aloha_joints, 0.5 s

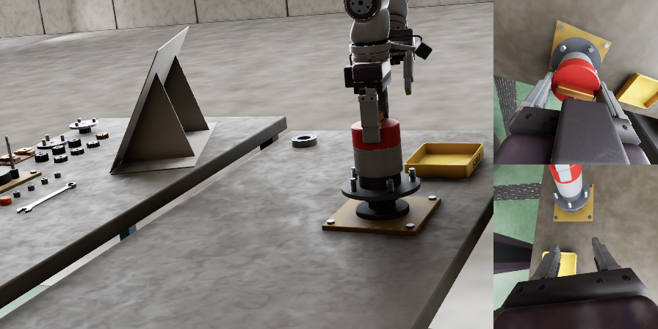R joints 5 30 27 109 66 44 21, 387 -78 187, -3 64 -77, 100 4 0, 60. L joints -6 22 29 112 -1 16 6, 377 158 164, 1 0 -100, -1 -100 0, 83. Torso joints 774. Base. Camera 115 1550 520, 33 -90 -27, -94 -31 -12
[-0.099, 0.382, 0.508, 1.963, -0.009, 0.278, 0.101, 0.88, 0.095, 0.528, 0.464, 1.897, 1.156, 0.767, 0.368, 0.64, 0.774, 0.000, 0.000, 0.000]

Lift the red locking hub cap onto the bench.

[-0.099, 0.290, 0.457, 2.001, -0.001, 0.384, 0.094, 0.77, 0.094, 0.530, 0.463, 1.894, 1.155, 0.767, 0.371, 0.64, 0.774, 0.000, 0.000, 0.000]
